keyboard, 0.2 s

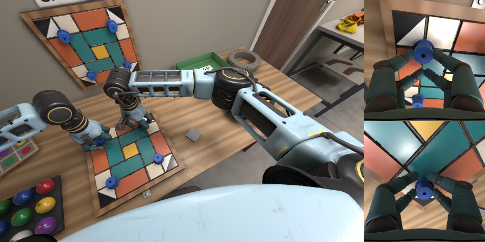R -174 472 281, 0 100 0, -97 0 25, 12, tips 19 -17 129, 19 11 127, -19 21 131, -19 -21 131. L -310 473 200, 1 100 0, 83 0 57, 24, tips 19 18 131, 19 -22 131, -19 -6 127, -19 6 127. Base. Head -14 57. Camera 527, 0 84 54, 100 0 0

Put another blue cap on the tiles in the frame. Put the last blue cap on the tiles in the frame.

R> x12 thumb 0 19 -8 index 0 -25 -13 middle 0 -25 -15 ring 0 25 -15 L> f1 x15
